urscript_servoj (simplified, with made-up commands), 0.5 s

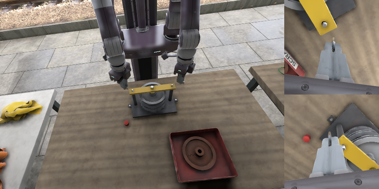R joints -9 12 18 109 -1 42 -43, 405 -138 197, 0 -1 -100, -79 61 -1, 3. L joints -7 16 13 111 -1 40 60, 412 146 193, 0 1 -100, -79 61 0, 3. Torso joints 752. Base. Camera 855 -45 716, -59 -1 -81, 9 99 -8
right: servoj([-0.1555, 0.2137, 0.3092, 1.8958, -0.0203, 0.7250, -0.7419])
right: rq_move(247)
left: servoj([-0.1265, 0.2828, 0.2200, 1.9335, -0.0127, 0.7034, 1.0512])
left: rq_move(247)
set_torso([0.752])
set_base([0.000, 0.000, 0.0000])

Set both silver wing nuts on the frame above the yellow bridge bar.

right: servoj([-0.2390, 0.2267, 0.2788, 1.8460, 0.0003, 0.7891, -0.6394])
right: rq_move(255)
left: servoj([-0.2247, 0.2528, 0.1963, 1.9271, 0.0022, 0.7695, 1.1038])
left: rq_move(255)
set_base([0.000, 0.000, -0.0001])
